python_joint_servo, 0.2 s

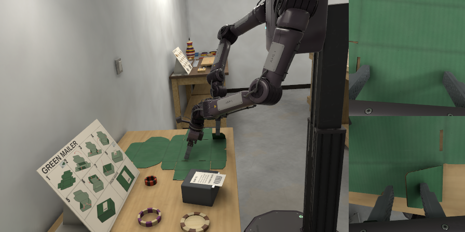R joints 63 35 -118 94 -29 -15 137, 365 -73 59, 6 32 -94, 3 -95 -32, 39. L joints 18 8 -48 63 -5 -55 53, 507 38 17, 36 0 -93, 1 -100 0, 110. Torso joints 930. Base. Camera 301 1274 639, 19 -92 -33, -98 -16 -11
right.servo_j([1.101, 0.609, -2.059, 1.635, -0.504, -0.267, 2.398])
right.gripper.move(0.039)
left.servo_j([0.314, 0.133, -0.846, 1.100, -0.080, -0.963, 0.925])
left.gripper.move(0.110)
torso.move(0.930)
base.move(0.000, 0.000, 0.000)

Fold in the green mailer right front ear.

right.servo_j([1.048, 0.604, -2.053, 1.569, -0.409, -0.185, 2.335])
left.servo_j([0.318, 0.117, -0.845, 1.038, -0.086, -0.929, 0.925])
torso.move(0.929)
